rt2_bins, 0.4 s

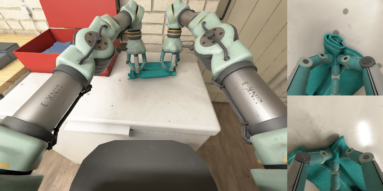R 623 -132 23, -25 1 -97, -55 82 15, 10, tips 0 -13 143, 11 8 143, -11 6 142. L 606 31 24, -24 -5 -97, 42 90 -15, 7, tips 0 11 142, 10 -6 142, -11 -5 143. Base. Head 0 48. Camera 106 0 401, 66 0 -75, 0 -100 0

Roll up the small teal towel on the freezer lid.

0 126 129 129 129 130 128 244 128 129 127 127 127 127 129 128 127 125 127 129 127 130 128 238 128 126 127 127 129 126 130 129 127 128 128 128 128 128
